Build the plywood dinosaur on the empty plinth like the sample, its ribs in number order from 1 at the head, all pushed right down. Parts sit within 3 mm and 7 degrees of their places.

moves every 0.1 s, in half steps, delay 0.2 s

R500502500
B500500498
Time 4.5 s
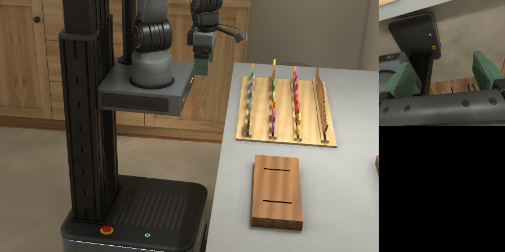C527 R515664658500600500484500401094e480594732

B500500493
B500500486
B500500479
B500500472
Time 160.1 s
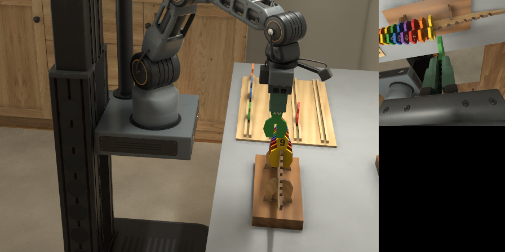C527 R558660576499600501488500401006e506604641

R506540501
R503534500
R500530500
R499530498
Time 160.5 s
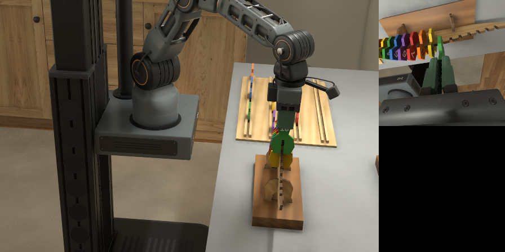C527 R561670576499600501488500401006e508606639

R499530498
R500530500
R500530500
R500530500
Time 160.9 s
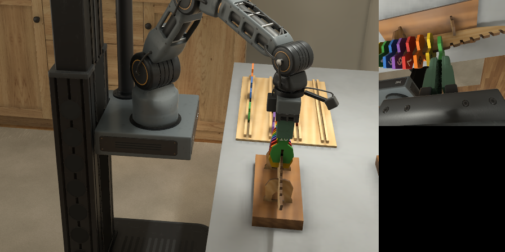C527 R561676576499600500488500401006e509607638

R500526500
R500520500
hold
hold
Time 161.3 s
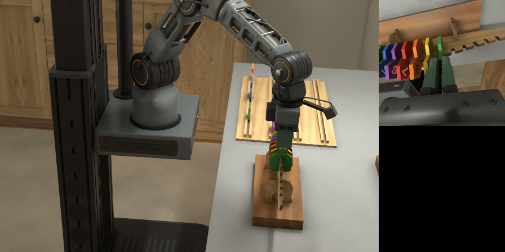C527 R561681576499600500488500401006e509607637

R500502500
hold
hold
hold
R500502500500500500510
R500502500500500500504
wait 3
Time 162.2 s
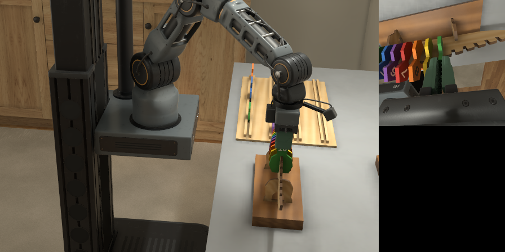C527 R561682576499600500488500401006e509607637

R500490500
R500474503
R499458518498504501500
R498450538500512500500
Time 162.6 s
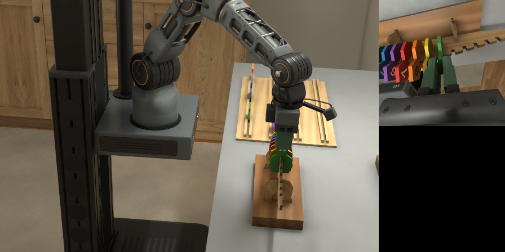C527 R561681576499600500488500401009e509607638

R498466568500520500500
R498492596500528500517
R498510608500532500500
R496514610500532500500
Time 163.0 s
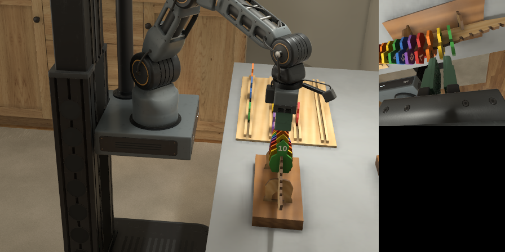C527 R561672584499600500480500402009e505602645

R496516610501532502500
R496518610503532500500
R498522608502534499500
R498522608500534500500
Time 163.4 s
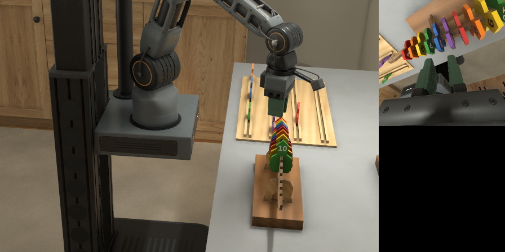C527 R560674608499600500457499410026e498596658

R497522611500532500500
R498522608502532499500
R498522608502532499500
R498522608503532500500
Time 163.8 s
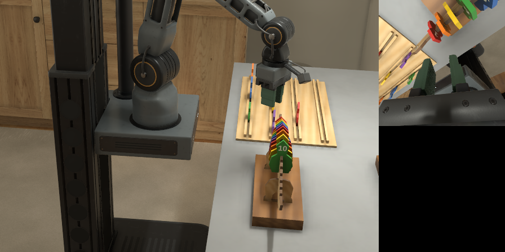C527 R560678632499600499436499423026e491594667

R497524611503534500500
R496524610503534500500
R497522611502532499500
R499522610500532500500
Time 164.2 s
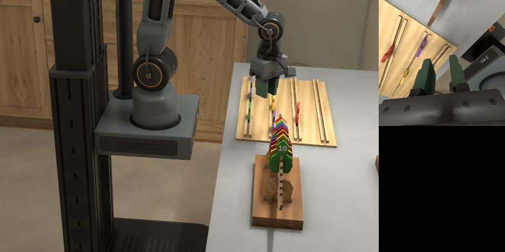C527 R559683658499600500417499444026e486593671

R499522610500532500500
R498522608503532500500
R497522611503532500500
R497522611502532499500
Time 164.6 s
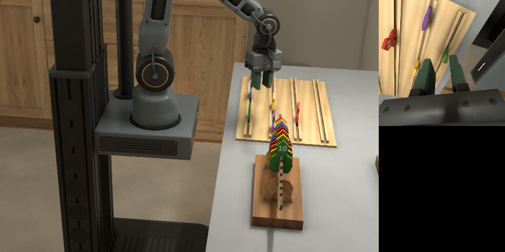C527 R558687681499600499406499465026e488593674

R498524613502534499500
R499522610503534500500
R498522608501532502500
R498522606500530500500
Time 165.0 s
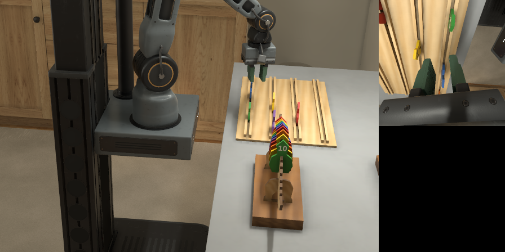C527 R557691702500600499401500486026e492594677

R499518583502524499500
R500512557503516500500
R500508530503508500500
R501506512
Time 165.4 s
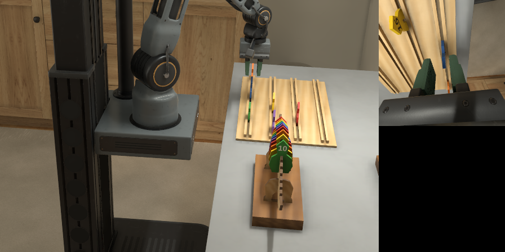C527 R557695723500600499400500508026e500596685

hold
hold
R502510499500500500489
R503518500
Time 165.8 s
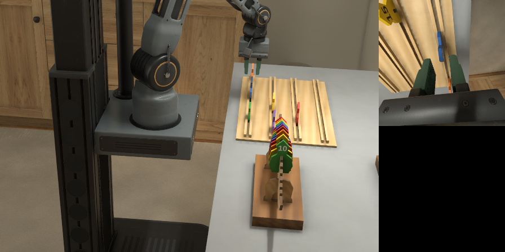C527 R557695727500600500401500511026e501597687

R503528500
R502536499
R500532500
R500524500
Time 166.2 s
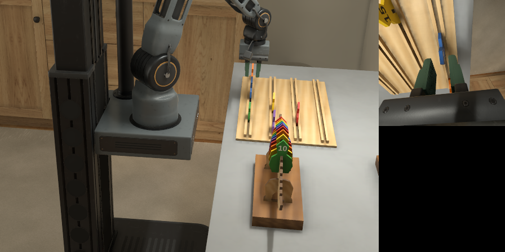C527 R557700727500600500401500511015e504598689

hold
hold
R500502500
R500502500500500500485
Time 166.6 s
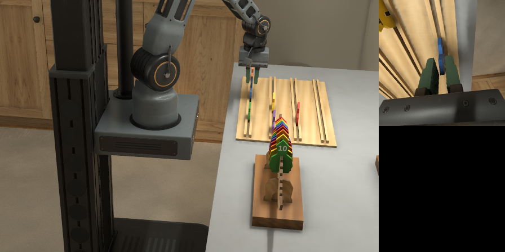C527 R557704727499600500401499511015e505599690

hold
hold
hold
hold
hold
